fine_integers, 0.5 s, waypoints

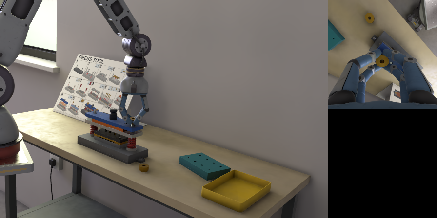R 730 0 938, 1 -1 -100, -91 41 -1, 2, tips 19 -9 145, 18 9 144, -18 8 145, -18 -9 145. Camera 214 -1160 1308, 46 85 -25, 89 -46 8
72990,22,93803,-17029,26322,-169,177,1919,-898,14488,1842,879,14428,-1842,827,14489,-1842,-868,14477

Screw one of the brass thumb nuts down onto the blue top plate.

72999,-9,93420,-7199,30581,93,0,1859,-424,14272,1842,177,14110,-1842,5,14149,-1842,-64,14123
